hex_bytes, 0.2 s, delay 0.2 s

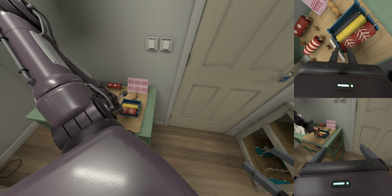R 335 345 68, -29 42 86, 95 2 31, 110. L -187 584 434, 3 89 46, 58 36 -73, 28. Base. Camera 688, 0 75 66, 100 0 0

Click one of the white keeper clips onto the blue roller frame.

8008008008008008000007D37938187C37BE649BF2800800800
